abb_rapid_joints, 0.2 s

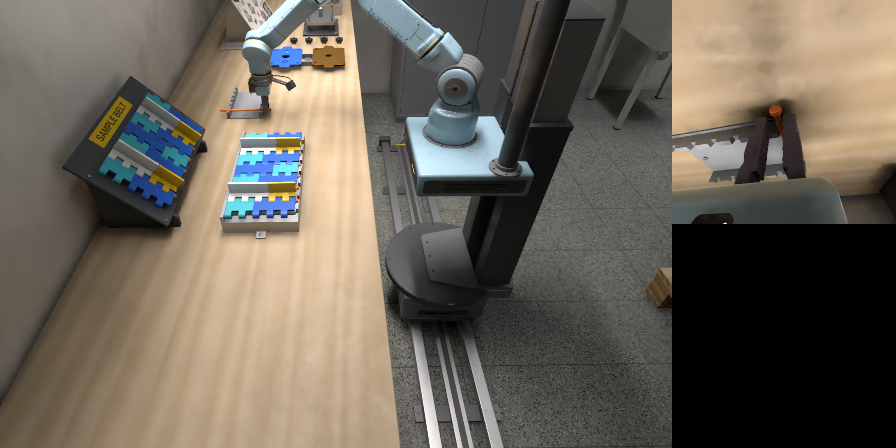R joints 24 50 21 85 -36 58 -12, 640 -116 33, 0 0 -100, -1 100 0, 16. Torso joints 484. Base. Camera 407 1194 738, 1 -73 -68, -100 0 -1
MoveAbsJ [23.8,49.9,20.9,84.7,-36.3,57.6,-12.0], vmax, fine, tool0;
g_MoveTo 16.0;
Set_torso [484.1];
Set_base [0.0,0.0,0.0];

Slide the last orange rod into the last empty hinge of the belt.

MoveAbsJ [23.6,50.2,20.7,84.9,-36.1,57.0,-11.8], vmax, fine, tool0;
